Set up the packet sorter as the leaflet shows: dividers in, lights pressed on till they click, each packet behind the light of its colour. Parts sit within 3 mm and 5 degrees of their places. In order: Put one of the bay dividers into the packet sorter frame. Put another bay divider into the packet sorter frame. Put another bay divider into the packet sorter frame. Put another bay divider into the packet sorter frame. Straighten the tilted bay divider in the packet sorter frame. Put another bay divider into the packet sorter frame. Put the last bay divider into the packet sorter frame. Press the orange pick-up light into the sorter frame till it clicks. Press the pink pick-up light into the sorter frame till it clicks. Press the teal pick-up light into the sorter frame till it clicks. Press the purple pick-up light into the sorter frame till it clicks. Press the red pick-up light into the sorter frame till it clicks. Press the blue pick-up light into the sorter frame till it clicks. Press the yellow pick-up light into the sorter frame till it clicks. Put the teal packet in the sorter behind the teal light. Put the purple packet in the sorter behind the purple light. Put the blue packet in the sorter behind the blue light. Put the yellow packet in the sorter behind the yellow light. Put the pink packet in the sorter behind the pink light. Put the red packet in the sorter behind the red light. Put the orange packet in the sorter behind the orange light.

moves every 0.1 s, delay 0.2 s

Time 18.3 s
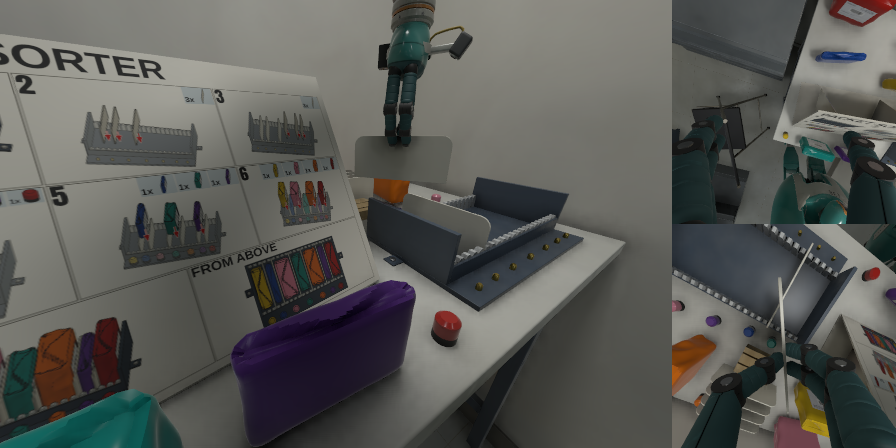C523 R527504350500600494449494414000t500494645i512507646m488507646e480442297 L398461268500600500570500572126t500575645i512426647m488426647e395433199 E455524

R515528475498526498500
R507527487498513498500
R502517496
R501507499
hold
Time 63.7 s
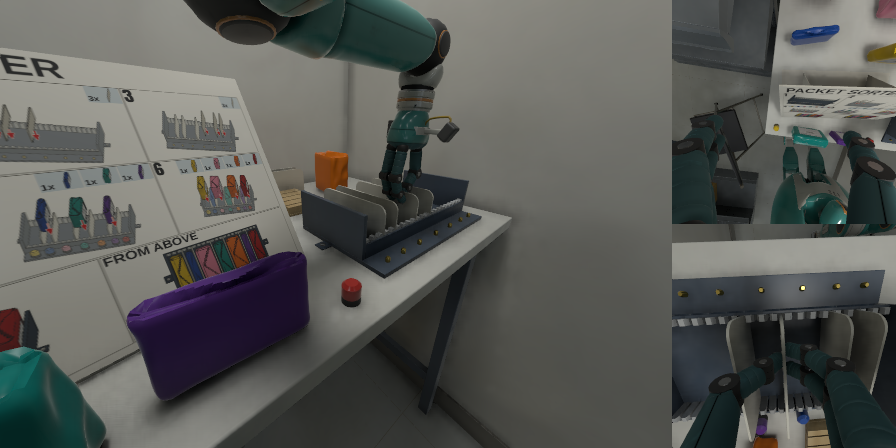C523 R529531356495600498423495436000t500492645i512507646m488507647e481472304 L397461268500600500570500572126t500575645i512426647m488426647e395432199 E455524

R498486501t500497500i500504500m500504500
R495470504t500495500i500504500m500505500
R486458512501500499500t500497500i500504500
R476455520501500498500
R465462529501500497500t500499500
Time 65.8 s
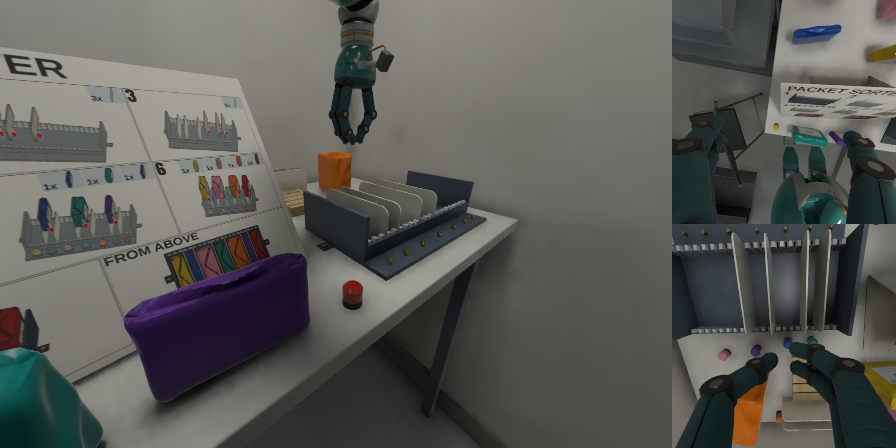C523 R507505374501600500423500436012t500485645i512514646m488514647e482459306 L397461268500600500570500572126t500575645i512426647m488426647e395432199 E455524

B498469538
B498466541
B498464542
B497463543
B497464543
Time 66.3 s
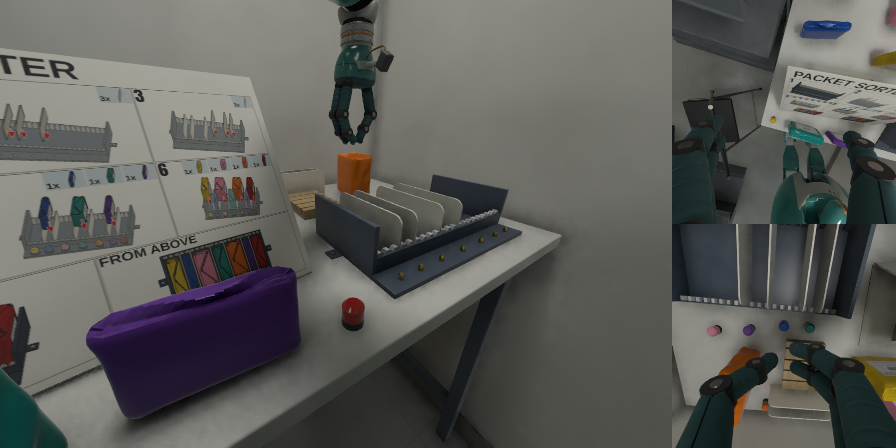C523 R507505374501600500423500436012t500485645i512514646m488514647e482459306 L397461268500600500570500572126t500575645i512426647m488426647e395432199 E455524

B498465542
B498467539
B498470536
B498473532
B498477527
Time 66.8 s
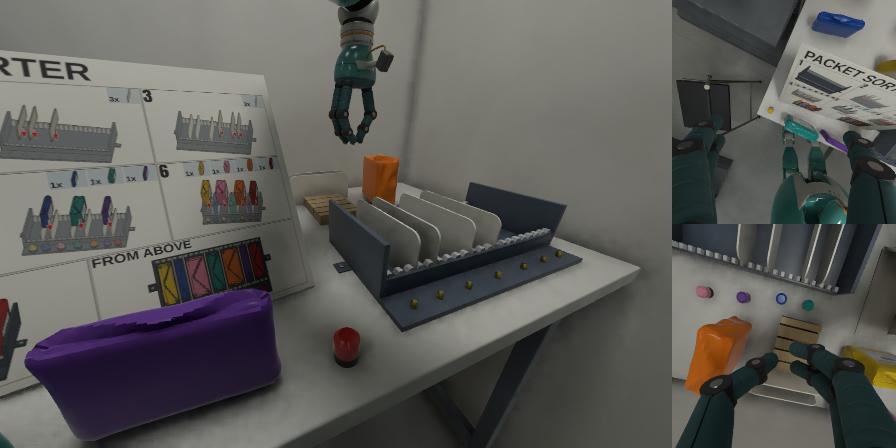C523 R507505374501600500423500436012t500485645i512514646m488514647e482459306 L397461268500600501569500572126t500575645i512426647m488426647e395432199 E455524

B499483521
B499488514
B499494508
hold
hold
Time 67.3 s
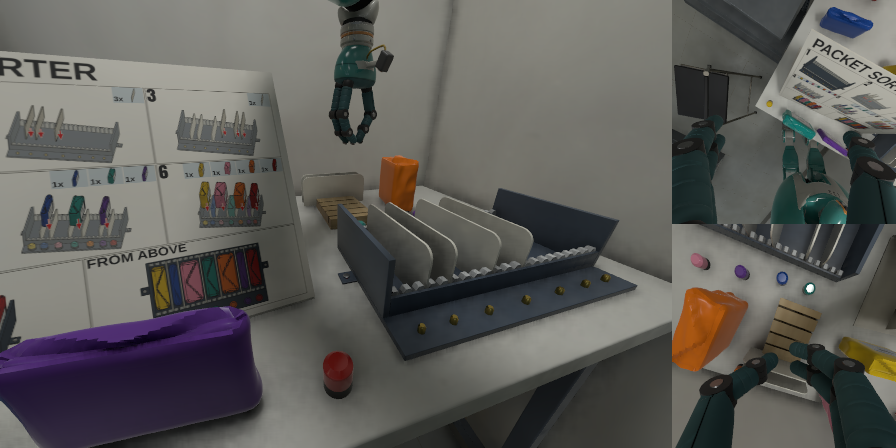C523 R507505374501600500423500436012t500485645i512514646m488514647e482458306 L398461268500600500570500572126t500575645i512426647m488426647e395432199 E455524

hold
hold
hold
hold
hold
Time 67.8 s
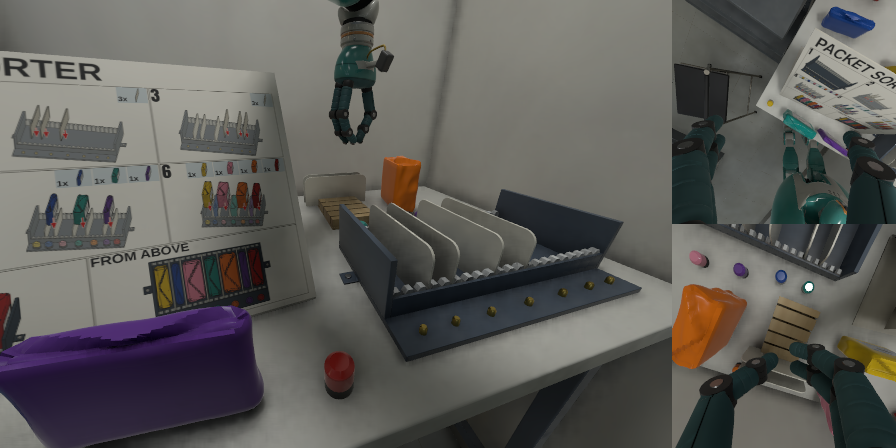C523 R507505374501600500423500436012t500485645i512514646m488514647e482458306 L397461268500600500570500572126t500575645i512426647m488426647e395432199 E455524

R497505507500488500500
R493511515500474500500
R490517521499462500500
R488519525499454500500
R488521527499451500500
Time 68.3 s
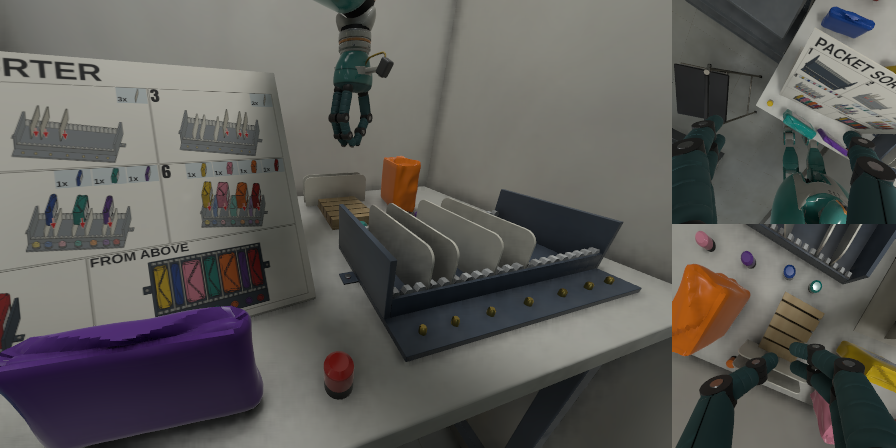C523 R506507377501600500436500423012t500485645i512514646m488514647e484460308 L397461268500600500570500572126t500575645i512426647m488426647e395432199 E455524

R488521526500452501500
R491520521500461501500
R493517515500472501500
R496511508500485501500
R499505503
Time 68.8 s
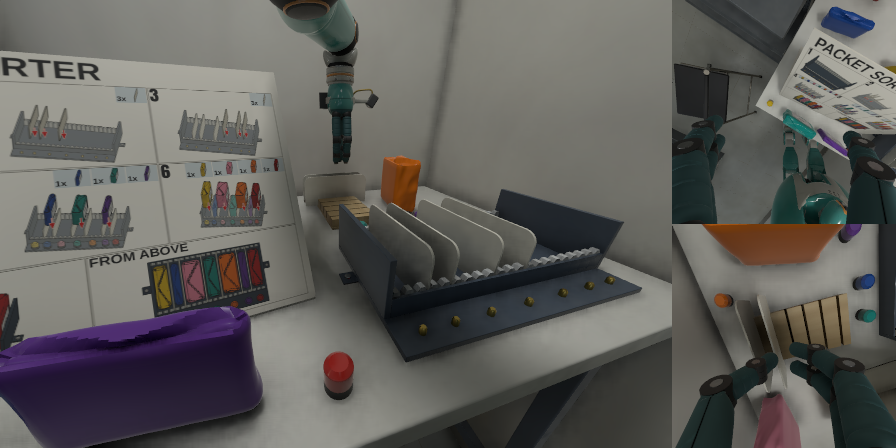C523 R500518390501600498514498401012t500485645i512514646m488514647e492464318 L397461268500600500570500572126t500575645i512426647m488426647e395432199 E455524

R500501501501499500500
hold
hold
hold
R499510502
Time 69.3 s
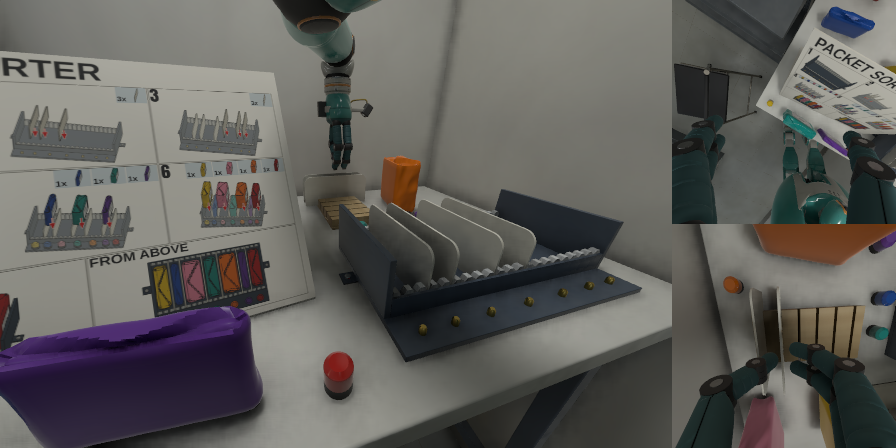C523 R498521392501600498528498404012t500485645i512514646m488514647e494466319 L397461268500600500570500572126t500575645i512426647m488426647e395432199 E455524

R499520503
R500522503
R500516502500499500500
R500508500
R500503499
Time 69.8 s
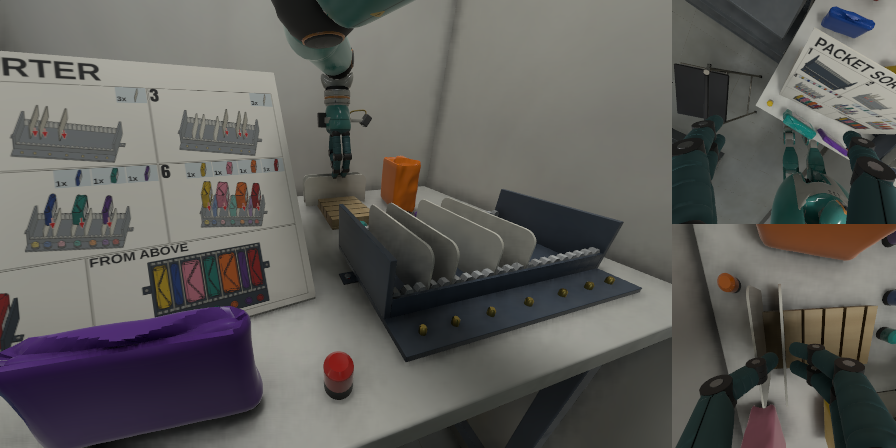C523 R498528393501600498528498404012t500485645i512514646m488514647e495469320 L397461268500600500570500572126t500575645i512426647m488426647e395432199 E455524

hold
hold
R500501500t500504500i500496500m500494499
hold
Rt500504500i500496500m500495500
Rt500504500i500495500m500496500
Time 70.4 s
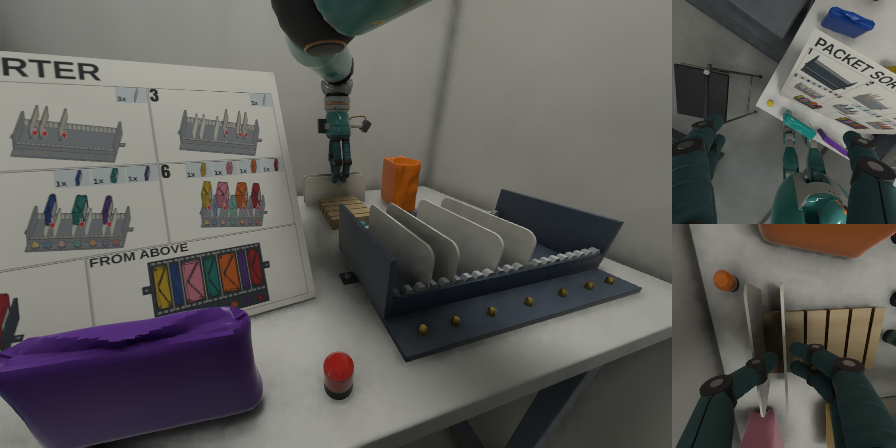C523 R498530393501600498529498404010t500486645i512513646m488513647e495471320 L397461268500600500570500572126t500575645i512426647m488426647e395432199 E455524

Rt500504500m500496500
R500498500t500502500i500495500m500499500
R500489500t500504498i500497498m500496498
R500478500t500516492i500489494m500487494
R500468500t500525484i500481489m500480489
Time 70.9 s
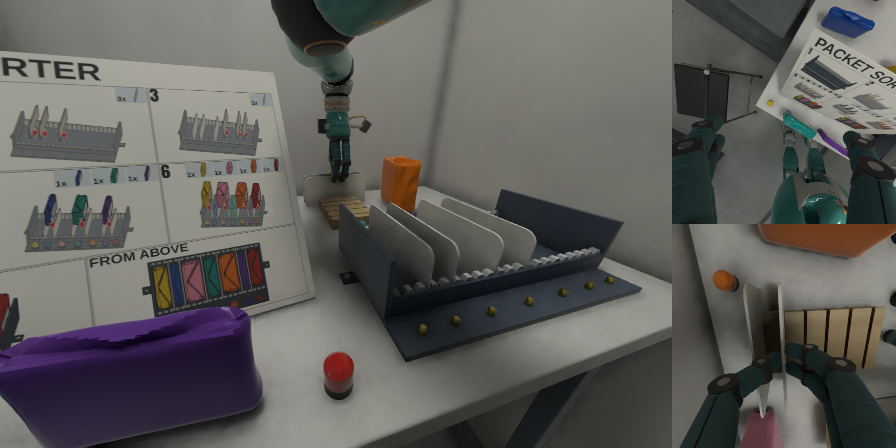C523 R498530393501600498529498404001t500490646i512508647m488508647e495470320 L397461268500600500570500572126t500575645i512426647m488426647e395432199 E455524

R501461500t500527483i500479489m500478488
R502451498499501500500
R506443495499503500500m500478488
R518447485499508500500
R531458475499514500500e490473486
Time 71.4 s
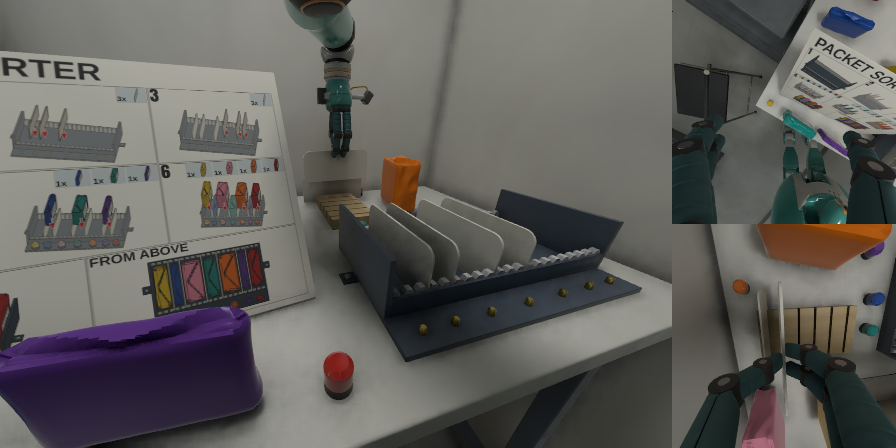C523 R498511393501600498528498404000t500493644i512506646m488506646e495461320 L397461268500600500570500572126t500575645i512426647m488426647e395432199 E455524

R540476467499518500500e486477481
R546491461499521500500e487478481
R549505459498522500500e489487484
R549511459497522499500e493497491
R550514460497522499500
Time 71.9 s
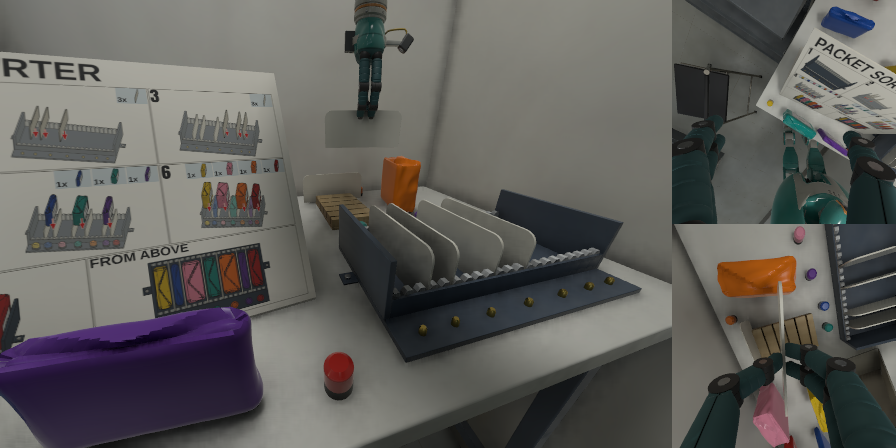C523 R516493380500600497502497400000t500493644i512506646m488506646e490447313 L397461268500600500570500572126t500575645i512426647m488426647e395433199 E455524

R550515461498524499500
R550517461497526498500
R550518462497528498500
R550521464497531498500
R550522466496535498500
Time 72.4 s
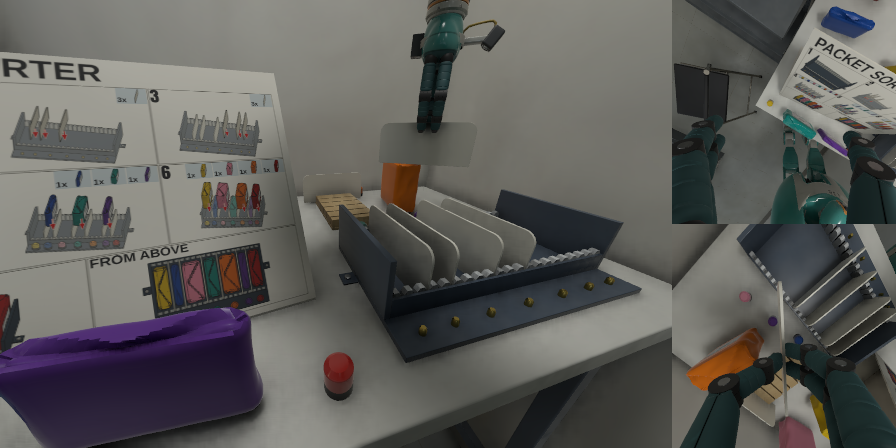C523 R542499359498600495459494409000t500493644i512506646m488506646e489448312 L397461268500600500570500572126t500575645i512426647m488426647e395433199 E455524

R550524467496539497500
R547525469496539497500
R537523476497532498500
R526519484497523498500
R513512492498512498500
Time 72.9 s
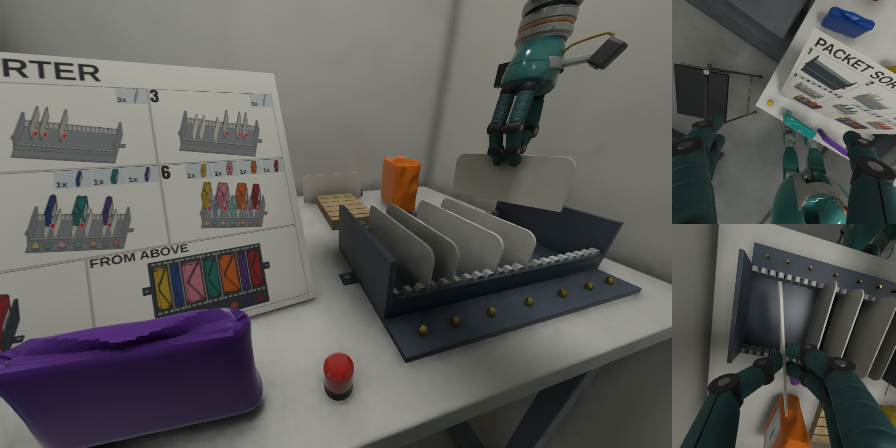C523 R569512340496599491412492454000t500493644i512506646m488506646e500456324 L397461268500600500570500572126t500575645i512426647m488426647e395433199 E455524

R504505497
hold
hold
hold
R499502501502498500500
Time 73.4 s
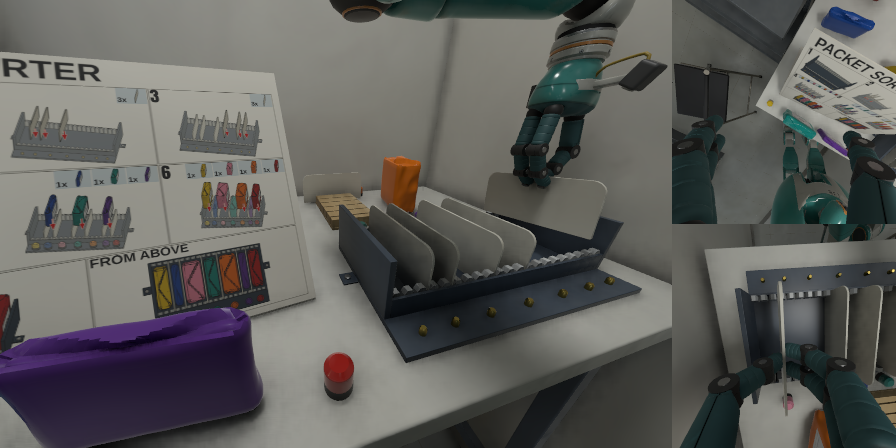C523 R576517336496599489404493474000t500493644i512506646m488506646e506461328 L397461268500600500570500572126t500575645i512426647m488426647e395433199 E455524

R498504501503497499500
R498505501503497499500
R499505500
R500507500500500500500
R500510500
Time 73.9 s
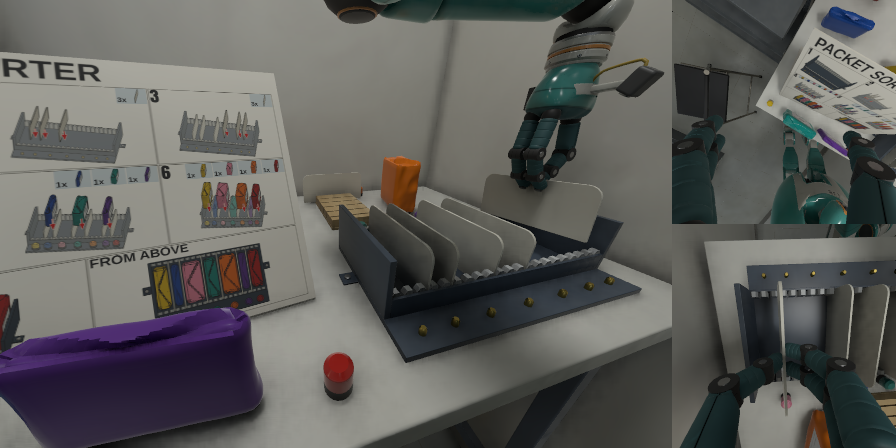C523 R575519336497600492404495471000t500493644i512506646m488506646e504461327 L397461268500600500570500572126t500575645i512426647m488426647e395433199 E455524

R499509502
R499507504
R500507502502500501500
R501510498504500501500
R501511496505500501500
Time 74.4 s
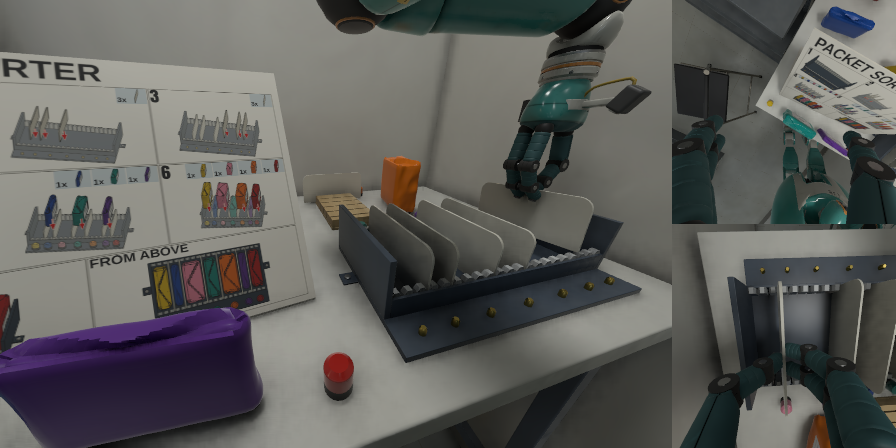C523 R575523337497600492404495471000t500493644i512506646m488506646e504464327 L397461268500600500570500572126t500575645i512426647m488426647e395433199 E455524

R501511496505500501500e502499502
R501509497504500501500
R500506498503500501500
R500504499
R500503499
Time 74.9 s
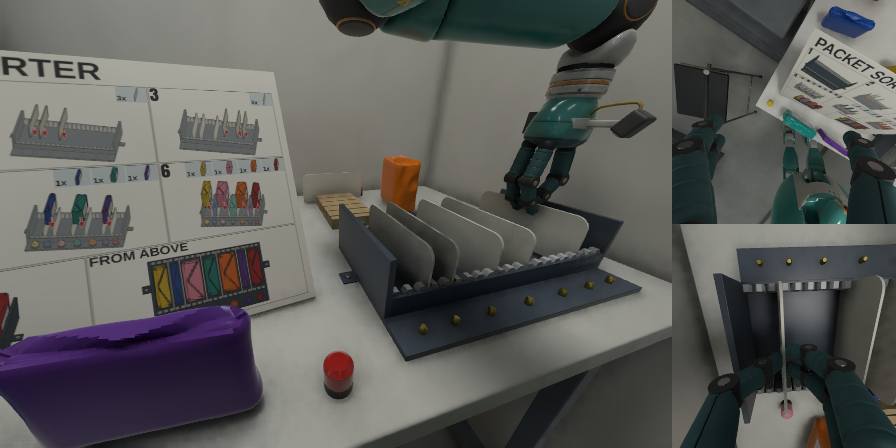C523 R576528336495600499405495471000t500493644i512506646m488506646e505464328 L397461268500600500569500572126t500575645i512426647m488426647e395432199 E455524

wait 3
Rt500519489i500484492m500483491
R500501500t500507497i500494498m500494498
Rt500499500i500501500m500501500
R500499500t500498500i500502500m500502500
R500490500t500497500i500503500m500503500
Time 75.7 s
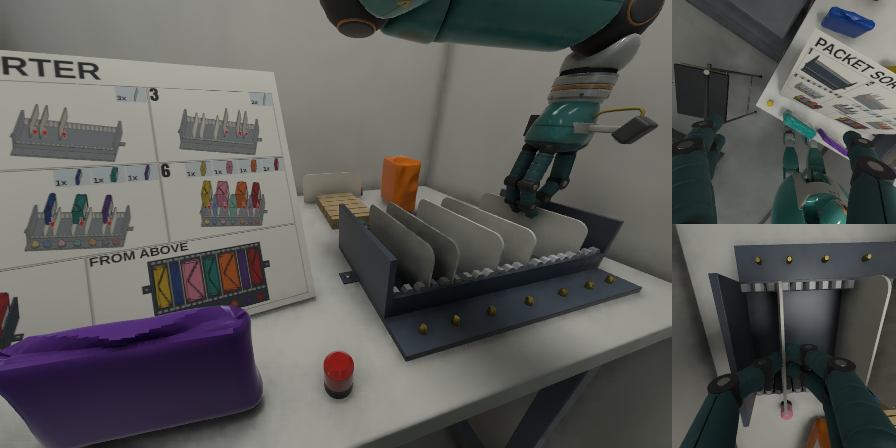C523 R576529336495600501405495471000t500492644i512507646m488507646e505464328 L397461268500600500570500572126t500575645i512426647m488426647e395432199 E455524

R500479500t500497500i500503500m500503500
R500475499
R500477499i500503500m500504500
R500486500t500498500
Ri500502500
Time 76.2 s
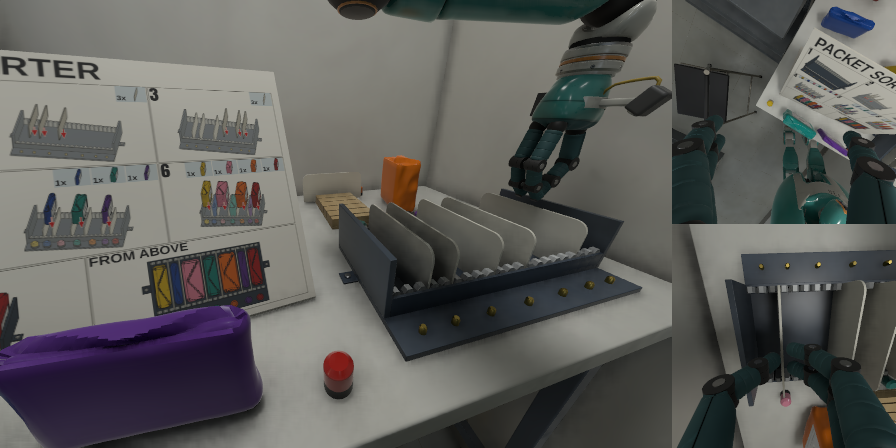C523 R576521335495600501405495471006t500488645i512511646m488511646e505460328 L397461268500600500570500572126t500575645i512426647m488426647e395432199 E455524

Rt500498501
Ri500501501
B501500499
B507502490
B519506473
B531509455
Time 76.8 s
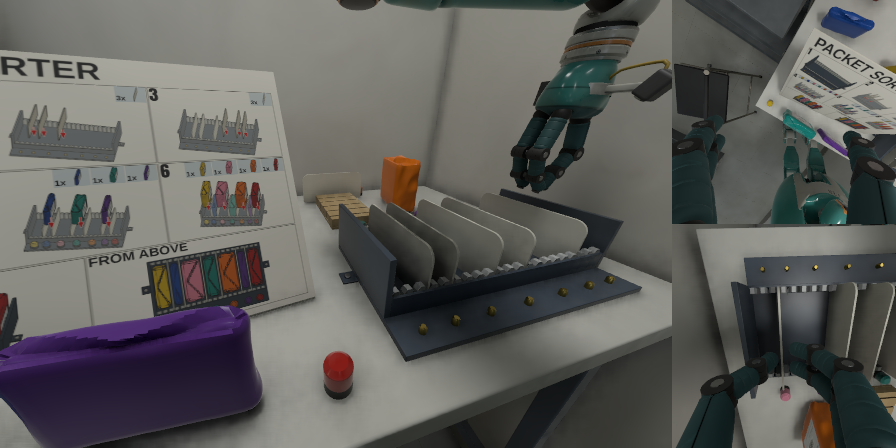C523 R576518336495600501405495471012t500485646i512514647m488513646e505458328 L397461268500600500569500572126t500575645i512426647m488426647e395432199 E455524

B540511444
R498500502 B544512439
B542512441
B535510450
B524507466
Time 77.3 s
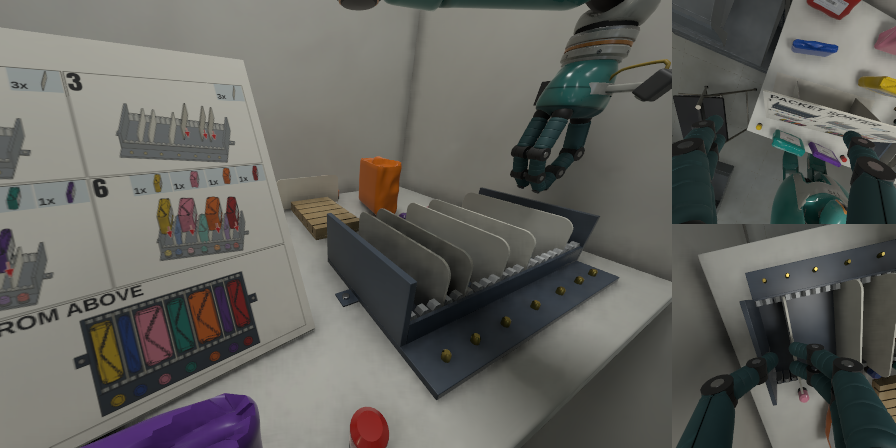C523 R576518335495600501405495471012t500485646i512514647m488513646e505458327 L397461268500600500570500572126t500575645i512426647m488426647e398432195 E455524

B510503485
hold
hold
hold
hold
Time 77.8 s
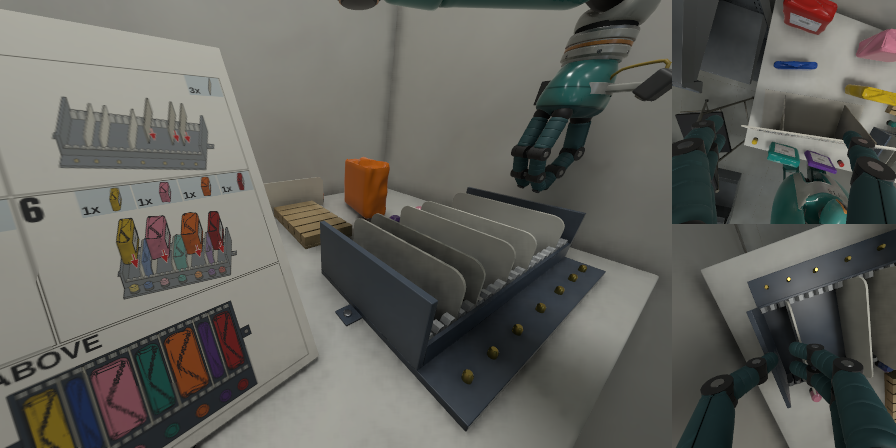C523 R576518335495600501405495471012t500485646i512514647m488513646e505458328 L397461268500600500570500572126t500575645i512426647m488426647e395432200 E455524

hold
hold
hold
hold
hold
